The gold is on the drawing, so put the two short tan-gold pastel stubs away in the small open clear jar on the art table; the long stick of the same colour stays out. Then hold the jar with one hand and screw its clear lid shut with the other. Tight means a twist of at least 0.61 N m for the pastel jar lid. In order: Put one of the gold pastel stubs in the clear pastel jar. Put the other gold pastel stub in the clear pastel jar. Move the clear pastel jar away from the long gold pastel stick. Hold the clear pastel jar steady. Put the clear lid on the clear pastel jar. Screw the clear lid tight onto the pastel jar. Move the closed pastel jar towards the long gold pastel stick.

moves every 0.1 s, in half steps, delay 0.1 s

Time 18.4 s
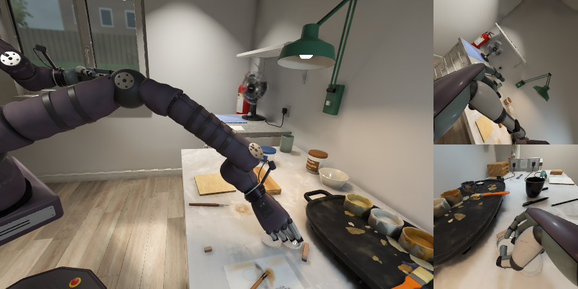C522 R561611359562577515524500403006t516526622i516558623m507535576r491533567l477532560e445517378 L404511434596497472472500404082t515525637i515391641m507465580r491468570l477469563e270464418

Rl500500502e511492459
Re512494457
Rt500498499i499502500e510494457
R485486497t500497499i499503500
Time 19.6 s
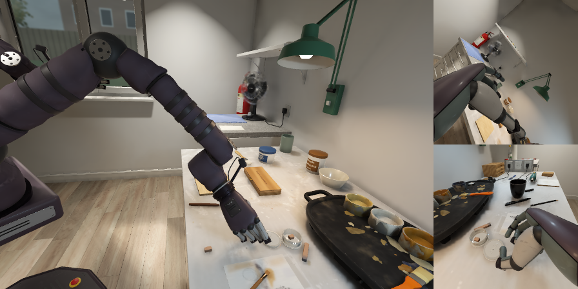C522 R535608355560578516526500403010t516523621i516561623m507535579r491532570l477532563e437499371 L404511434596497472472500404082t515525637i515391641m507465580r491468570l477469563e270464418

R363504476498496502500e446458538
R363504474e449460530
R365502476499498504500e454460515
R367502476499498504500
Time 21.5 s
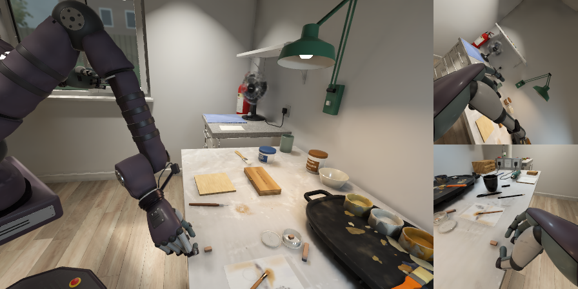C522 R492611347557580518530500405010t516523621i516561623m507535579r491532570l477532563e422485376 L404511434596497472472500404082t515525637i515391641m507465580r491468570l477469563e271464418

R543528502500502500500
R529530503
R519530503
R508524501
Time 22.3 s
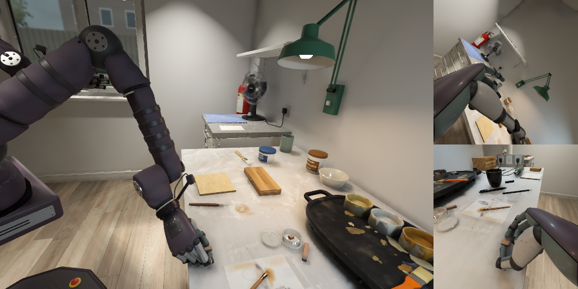C522 R501619348557580517529500404010t516523621i516561622m507535579r491532570l477532563e429495381 L404511434596497472472500404082t515525637i515391641m507465580r491468570l477469563e271464418

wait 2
Rt500499501
hold
Rt500504500i500495500
R498502500t500505500
hold
R498500500i501495500
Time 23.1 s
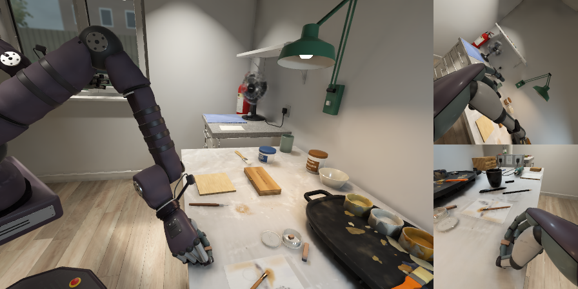C522 R501619348557580517529500404005t517527621i516557622m507535579r491532570l477532563e429495381 L404511434596497472472500404082t515525637i515391641m507465580r491468570l477469563e271464418

hold
Rt500502500i501496500
R498500498t500503500i500495500
hold
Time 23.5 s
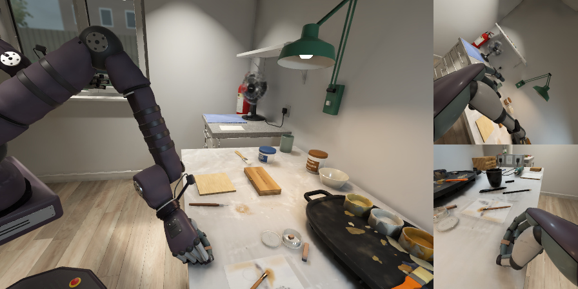C522 R501619348557580517529500404000t517528621i517553623m507535579r491532570l477532563e429495381 L404511434596497472472500404082t515525637i515391641m507465580r491468570l477469563e271464418

Rt499500500i500499500
Rt500502499i501498498m500500498r500501498l500500498
Rt500503498i501497497m500500496r500500496l500500497
Rr500500496
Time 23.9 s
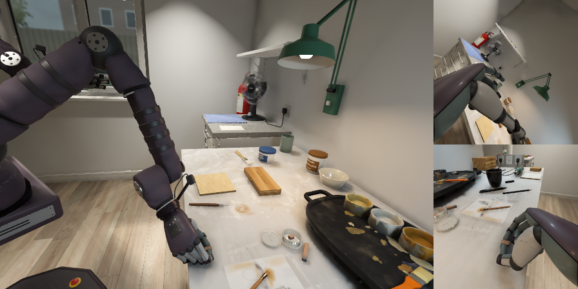C522 R501619348557580517529500404000t517529621i518552622m507535578r491532568l477532561e429495381 L404511434596497472472500404082t515525637i515391641m507465580r491468570l477469563e271464418

Rt499504499i500495498m500500496r500501496l500501497
Rm500500496r500501496l500501497
Rm500500496l500501497
Rt500504499m500500496r500501497l500501497
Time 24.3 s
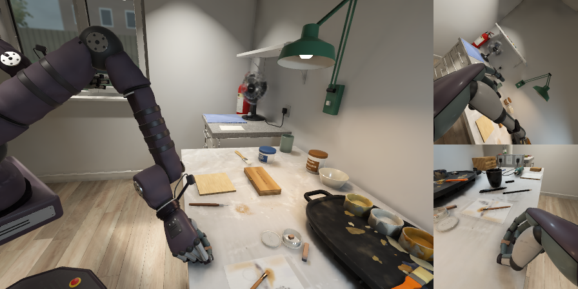C522 R501619348557580517529500404000t517530621i517552622m507535573r491533563l477533557e429495381 L404511434596497472472500404082t515525637i515391641m507465580r491468570l477469563e271464418

Rm500500496r500501497l500501497
Rm500500496r500501497l500501497
R498496498
R498488498m500501498r500502498l500501498
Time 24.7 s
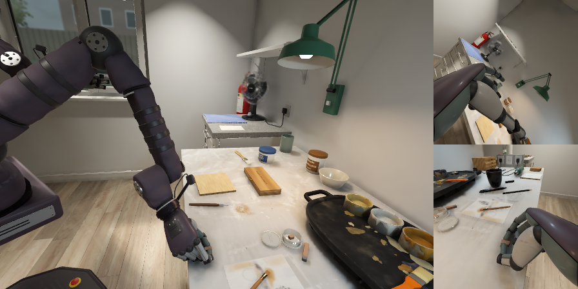C522 R501619348557580517529500404000t517530621i517552622m507535568r491534559l477534554e429495381 L404511434596497472472500404082t515525637i515391641m507465580r491468570l477469563e271464418

R498474498
R506460501t500502499i501497499m500502500
R519452505t500501499m500501502r500499502l500500502
R547454510500502498500m500500504r500498503l500499503
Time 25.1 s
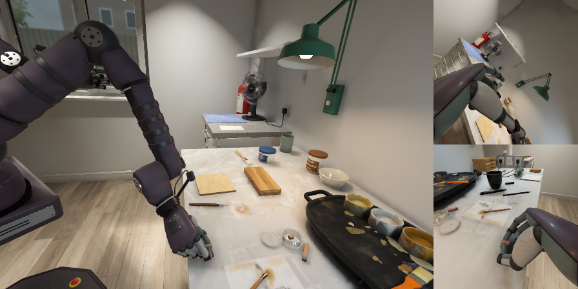C522 R501616348557581517529500404000t517530621i517552623m507537567r491536558l477535552e427492380 L404511434596497472472500404082t515525637i515391641m507465580r491468570l477469563e271464418

R576462514r500498504
R601472520502504498500m500499503l500499502
R618480521501504496500
R626484523
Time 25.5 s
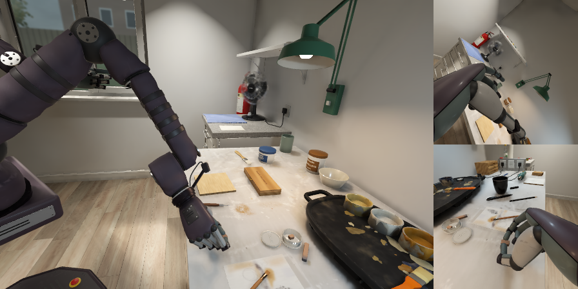C522 R513610350558580516527500404000t517530621i518552623m507536571r491534562l477534556e427491379 L404511434596497472472500404082t515525637i515391641m507465580r491468570l477469563e271464418

R631486525501504496500
R629486525
R622486522503504495500t500502499i500496498
R605486519t500503499m500500499r500501499l500500499
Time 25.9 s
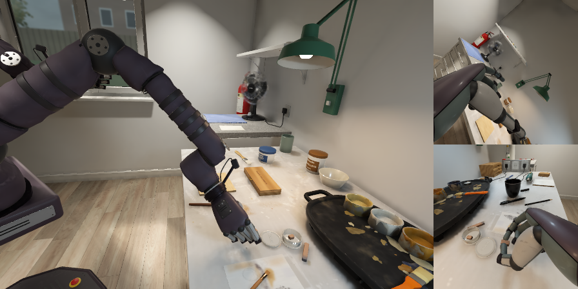C522 R532609354560579515525500403000t517530621i518552623m507536571r491534562l477534556e434497374 L404511434596497472472500404082t515525637i515391641m507465580r491468570l477469563e271464418

R582488515i501495497m500501497r500501498l500501498
R555492510t500504499r500501497
Rm500501497r500501497l500501498
R511494502500500498500t500502499i500496498r500501499
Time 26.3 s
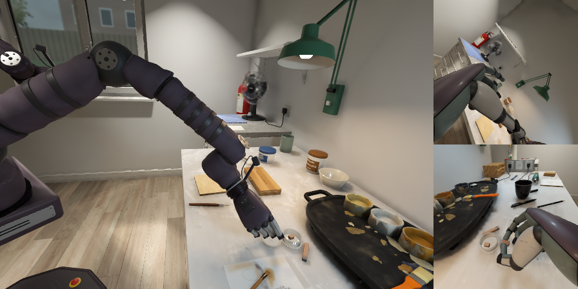C522 R548607357561578515524500403000t517530621i517552623m507537569r491535560l477535554e441503369 L404511434596497472472500404082t515525637i515391641m507465580r491468570l477469563e271464418

Rt500501500i500497499m500500501r500500501l500500501
Rm500499503r500499503l500499502
hold
R498498498m500499503r500499502l500499502
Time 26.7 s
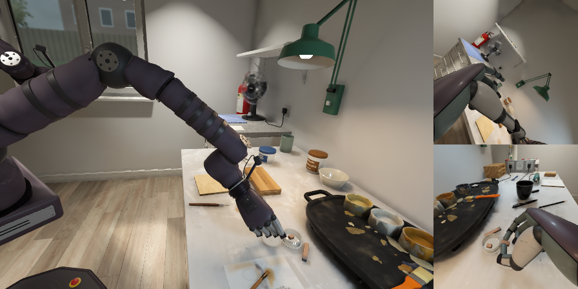C522 R549607357561578515524500403000t517529622i517552623m507536570r491535561l477534555e441504369 L404511434596497472472500404082t515525637i515391641m507465580r491468570l477469563e271464418

R506500499
R518502497
R537504493
R553506490
R557510491
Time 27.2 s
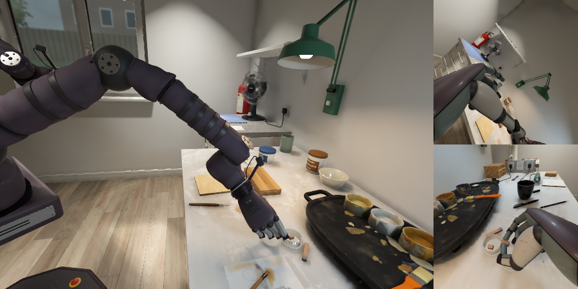C522 R551608357561578515524500403000t517529622i517552623m507536572r491534562l477534556e443506368 L404511434596497472472500404082t515525637i515391641m507465580r491468570l477469563e271464418

R553514492
R538520497
R524522498
R510520500
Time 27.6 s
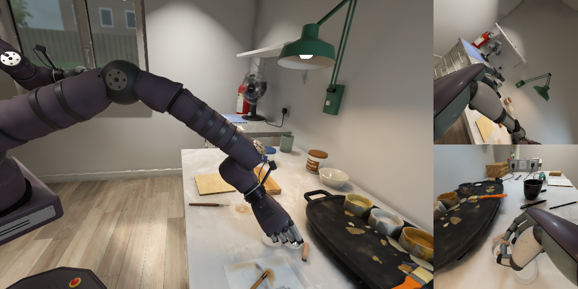C522 R560610356561578515523500403000t517529622i517552623m507536572r491534562l477534556e447514365 L404511434596497472472500404082t515525637i515391641m507465580r491468570l477469563e271464418

R504514499i501498499r500500501
Rt500501500i500499500
R500502500t500499500i500501500r500500499
R498500500t499496500i499503500r500500499
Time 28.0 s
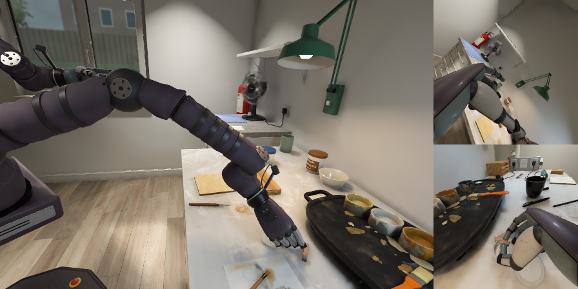C522 R562613356561578515524500403000t517529622i517552623m507536572r491534563l477534556e449517365 L404511434596497472472500404082t515525637i515391641m507465580r491468570l477469563e270464418

Rt499494501i499505500
hold
Rt500500499i499504501
Rt500502499
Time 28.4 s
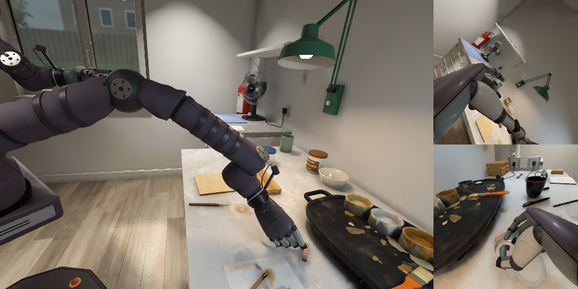C522 R562613356561578515524500403007t516523623i517555622m507536572r491534562l477534556e449517365 L404511434596497472472500404082t515525637i515391641m507465580r491468570l477469563e271464418

Ri500503501
hold
Ri500503501
Ri499502501
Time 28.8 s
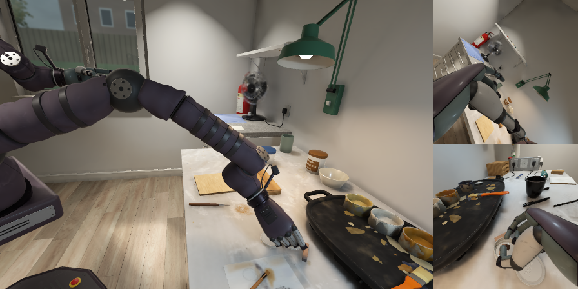C522 R562613356561578515524500403006t516525622i517557622m507536572r491534562l477534556e449517365 L404511434596497472472500404082t515525637i515391641m507465580r491468570l477469563e271464418

hold
hold
hold
R496490499i499501502
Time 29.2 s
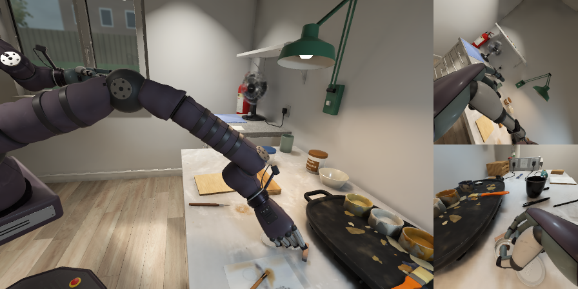C522 R562613356561578515524500403006t516525622i516557622m507536572r491534562l477534556e449517365 L404511434596497472472500404082t515525637i515391641m507465580r491468570l477469563e271464418

R492480499t500494500i499509502m500500502r500499502l500499502
R488468500500504500500t499484502i498523503m500499505r500499505l500499504
R484460503500508498500t498481511i500522509m499499506r500499506l500499504
R479466506500514498500t497485511i500513509m499500505r500499505l500499503
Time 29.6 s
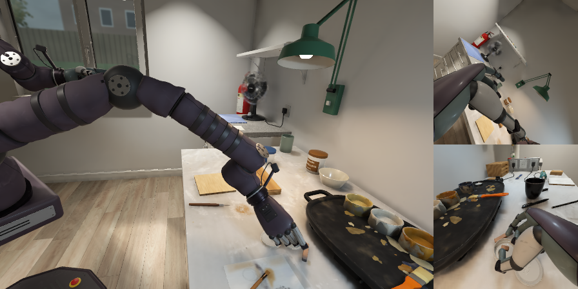C522 R561611356561578514523500403025t515514624i515573626m507535575r491533565l478533559e448515364 L404511434596497472472500404082t515525637i515391641m507465580r491468570l477469563e271464418

R476478511502520498500t499493507i501504507r500499503l500499502
R474488513502526498500t501497502i500500502
R472494515499528496500m500500501r500500501l500500501e494508536
R472498515499530496500t501499500e495512538
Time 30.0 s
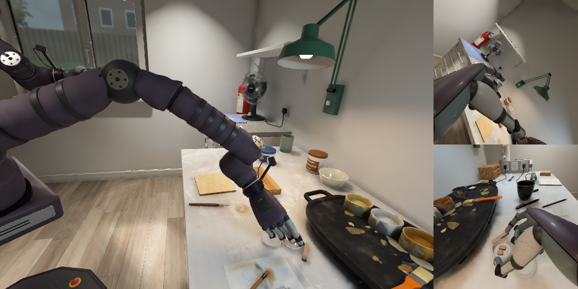C522 R558607357564577508512500401040t514503633i515582635m506535579r491532569l478531562e446512367 L404511434596497472472500404082t515525637i515391641m507465580r491468570l477469563e271464418

R473500517499530496500
R473500517500530498500
R472500515500530498500
R473500517500528498500
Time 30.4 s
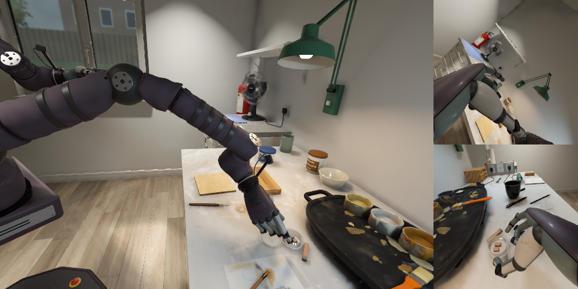C522 R554607359565576497496500400041t515503633i515582634m506535580r491532570l478532562e446514372 L404511434596497472472500404082t515525637i515391641m507465580r491468570l477469563e271464418

R474500515499526496500
R480500512499522496500
R485498509500516498500
R489500506
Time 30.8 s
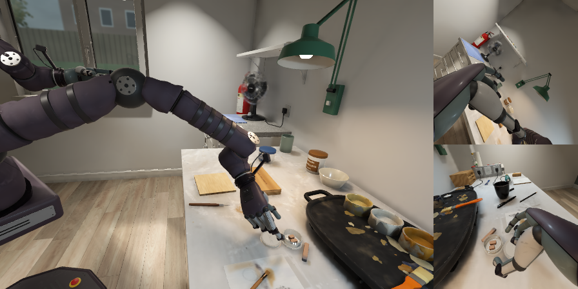C522 R551608360566575488483500401041t515503633i515582634m506535580r491532570l478532562e446517376 L404511434596497472472500404082t515525637i515391641m507465580r491468570l477469563e271464418

hold
R496498501500502500500
hold
hold
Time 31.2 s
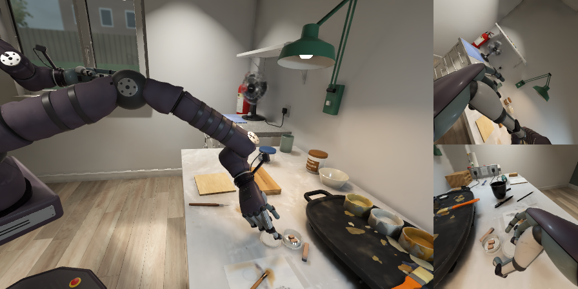C522 R550608361565575486479500402041t515503633i515582634m506535580r491532570l478532562e446518376 L404511434596497472472500404082t515525637i515391641m507465580r491468570l477469563e271464418

hold
R505500495t500502500i500498500
R515504491t500505500i500494499m500500498r500500499l500500499
R530510484t500501500i500498500m501500500r500500501l501500500
R539518481502500498500t500503500i500497500m500500499r500500499l500500499
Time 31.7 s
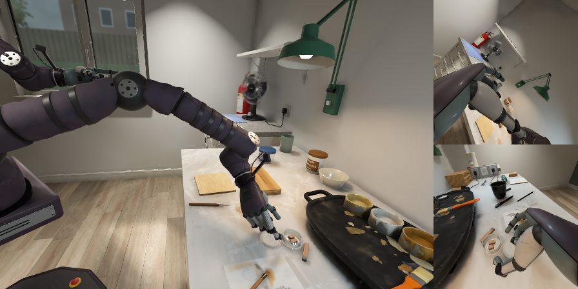C522 R551608361565575486479500402037t515505633i515579634m506535579r491532570l478532562e446519376 L404511434596497472472500404082t515525637i515391641m507465580r491468570l477469563e271464418

R543524480t500506500i500495499m500500496r500500496l500500497
R539526483t501507499i501493498r500500496
R532528488m500500496r500500496l500501497
R523528492i500499499m500500496r500501496l500501497
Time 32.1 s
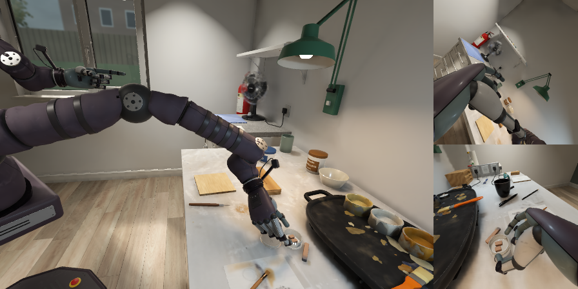C522 R557612358565574486478500402028t515511633i515573633m506535575r491532566l478532559e450527373 L404511434596497472472500404082t515525637i515391641m507465580r491468570l477469563e271464418

R517524493t499500500i500501500m500500496l500501497
R511516496m500500496r500501497l500501497
R506508497t500501500i500499500m500500496r500501497l500501497
Rm500501497r500501497
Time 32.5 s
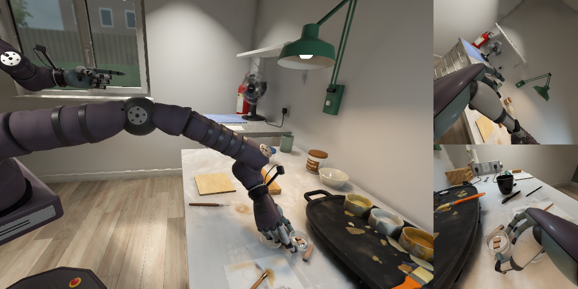C522 R561616357566574486478500402028t515512633i516573632m507535571r491533562l478533556e452534372 L404511434596497472472500404082t515525637i515391641m507465580r491468570l477469563e271464418

Rm500501497r500501497l500501498
Rm500502498r500502498
Rl499501499
Rm500501499l499501499
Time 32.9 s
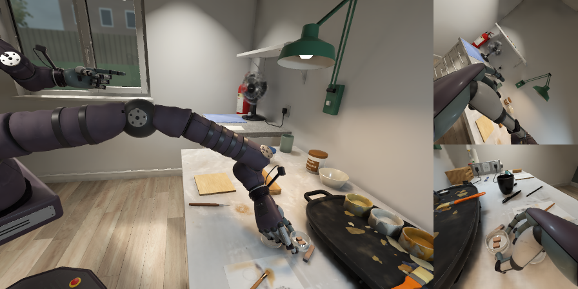C522 R561617356565574486479500402027t516512633i516572632m507537567r491535558l478534553e452535371 L404511434596497472472500404082t515525637i515391641m507465580r491468570l477469563e271464418

hold
hold
hold
R494498501t499499500
R490494502t499498500i500501500
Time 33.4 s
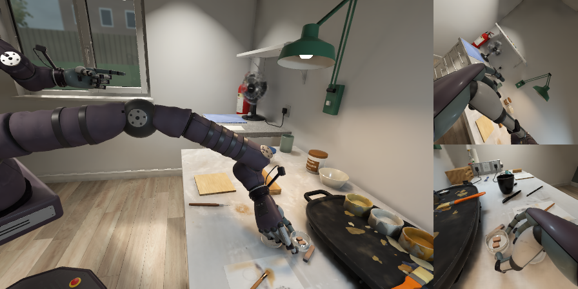C522 R561617356565574486479500402028t516512633i516572632m507538566r491536558l477535552e452535371 L404511434596497472472500404082t515525637i515391641m507465580r491468570l477469563e271464418

R483488505i500502500
R473480509t500498499m500500501l500500501
R455472512i500502500r500500501
R450474513500500500500m500499502l501500501e476440525
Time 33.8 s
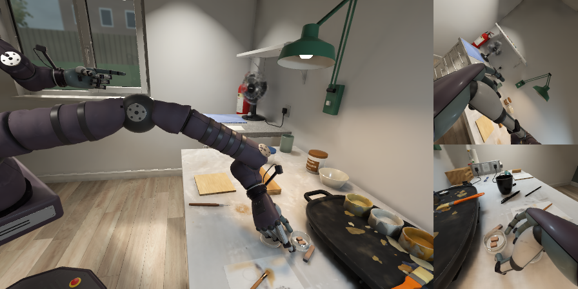C522 R559615357566574486479501402031t515510632i516574632m506538566r491536558l477535552e451532372 L404511434596497472472500404082t515525637i515391641m507465580r491468570l477469563e271464418

R461480509t499497496i499501493m500498513r500496512l501496510
Rt499499493m500498513
Rt500501492i500499493l500498508
Rt500503494i500496496
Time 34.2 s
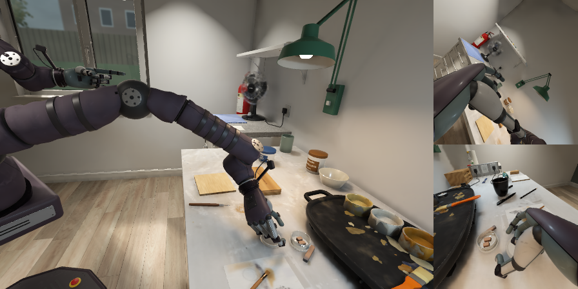C522 R553613359566574486479501402032t515508626i515575626m507535579r491532569l478531562e448524375 L404511434596497472472500404082t515525637i515391641m507465580r491468570l477469563e271464418

Rt500504497
Rt500505499i500496499
Rt500505500i500495500
Rt500505500i500495500
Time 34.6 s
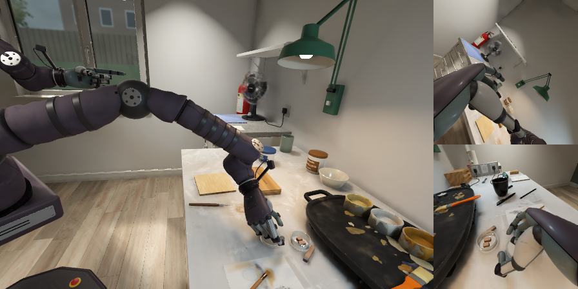C522 R553613359566574486479501402024t515514622i515570623m506535580r491532570l478532563e448523375 L404511434596497472472500404082t515525637i515391641m507465580r491468570l477469563e270464418

Rt500504500i500495500
Ri501495500
Ri501495500
Rt501502500i501495500
